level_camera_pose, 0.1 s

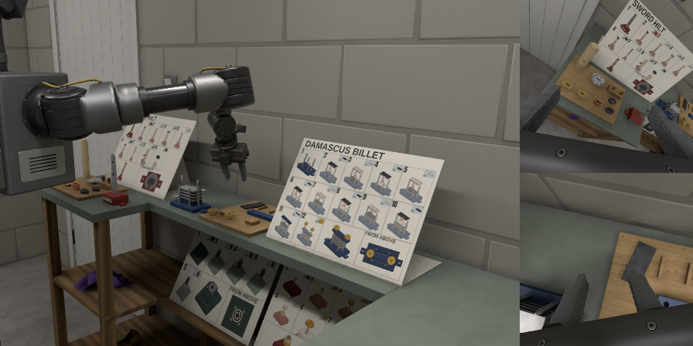R -74 375 1568, 18 90 40, 94 -4 -35, 47. L -836 131 1723, 60 64 48, 79 -36 -50, 110. Base. Camera 1306, 0 23 97, 100 -1 0
R481594642518590540594496465047 L291533681560564548579464450110 B500500500

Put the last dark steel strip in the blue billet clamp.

R486596641528587541587495451047
